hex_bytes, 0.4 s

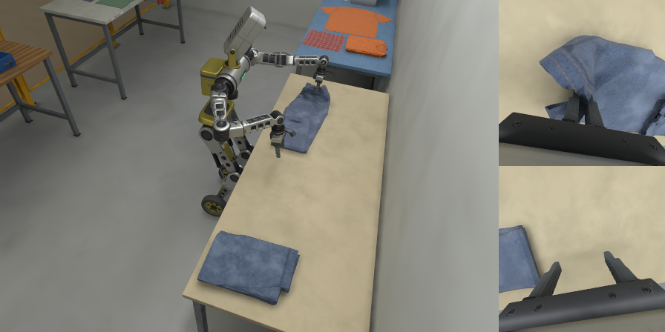R 223 1248 1345, 19 98 -6, -32 0 -95, 80. L 533 1317 2051, -4 99 -12, -32 -12 -94, 11. Base. Camera 2205, 3 72 70, 100 -4 0

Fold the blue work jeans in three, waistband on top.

7D78A87F580080080045180AA5660588880D7F3F18800800800
